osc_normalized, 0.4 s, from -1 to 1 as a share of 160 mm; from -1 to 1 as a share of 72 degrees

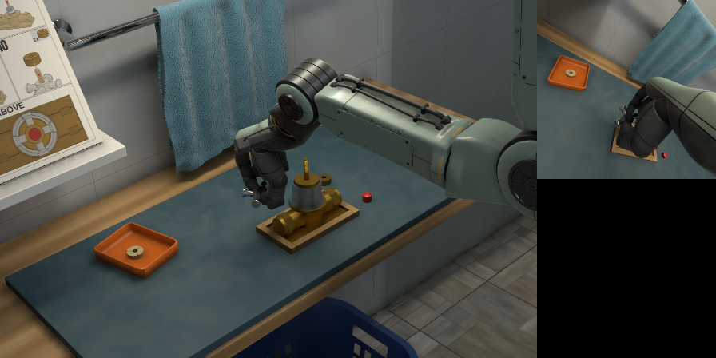R 479 -113 110, 1 1 -100, 84 -54 0, 7, tips 22 36 128, 24 73 131, 8 52 78, -13 50 70. Camera -98 792 814, 45 -72 -53, -87 -50 -6

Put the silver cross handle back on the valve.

[-0.130, -0.328, 0.240, -0.005, 0.001, -0.260, 1.00, 0.004, 0.004, -0.007, 0.000, 0.000, 0.000, 0.000, 0.010, -0.013, -0.006, 0.010, -0.008]
